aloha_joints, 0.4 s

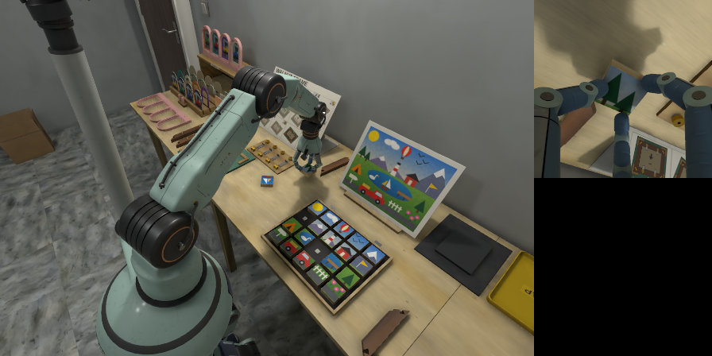R joints -21 52 71 -3 50 -75, 570 230 65, 1 0 -100, -14 99 0, 43, tips 0 -26 145, 28 13 146, -28 14 147. Torso joints 295. Base. Camera 0 -418 805, 36 63 -69, 85 -53 -4
[-0.373, 0.913, 1.239, -0.055, 0.876, -1.304, 0.30, 0.000, -0.026, 0.145, 0.028, 0.013, 0.146, -0.028, 0.014, 0.147, 0.295, 0.000, 0.000, 0.000]

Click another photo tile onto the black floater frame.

[-0.369, 0.896, 1.267, -0.055, 0.864, -1.220, 0.20, 0.000, -0.021, 0.143, 0.016, 0.009, 0.142, -0.015, 0.009, 0.143, 0.295, 0.000, 0.000, 0.000]
